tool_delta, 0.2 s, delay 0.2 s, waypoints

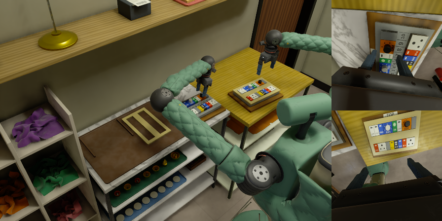R 595 1026 1517, 0 100 0, 81 0 58, 110. L 221 1193 1514, -12 99 -7, 48 0 -88, 56. Base. Camera 2130, 0 67 75, 100 0 0

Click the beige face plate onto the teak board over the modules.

R500499500500500500500 L451507492500502517501 B500500500
